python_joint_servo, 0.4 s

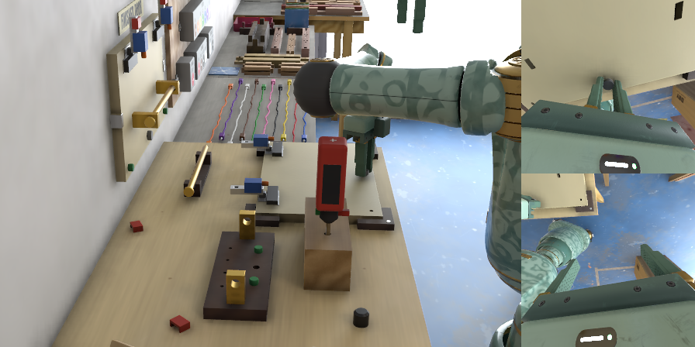R joints 124 65 -85 105 -131 146 -49, 438 -344 281, -1 1 -100, 57 -82 -1, 110. L joints 96 2 -96 92 -126 101 54, 423 -61 34, 0 0 -100, -9 -100 0, 19. Torso joints 269. Base. Camera -49 1260 593, 44 -81 -38, -88 -47 0
right.servo_j([2.166, 1.127, -1.492, 1.837, -2.278, 2.549, -0.847])
right.gripper.move(0.110)
left.servo_j([1.667, 0.040, -1.681, 1.610, -2.202, 1.760, 0.939])
left.gripper.move(0.019)
torso.move(0.269)
base.move(0.000, 0.000, 0.000)

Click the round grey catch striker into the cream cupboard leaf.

right.servo_j([2.166, 1.125, -1.493, 1.833, -2.278, 2.549, -0.850])
left.servo_j([1.646, 0.037, -1.695, 1.598, -2.215, 1.741, 0.943])
left.gripper.move(0.015)
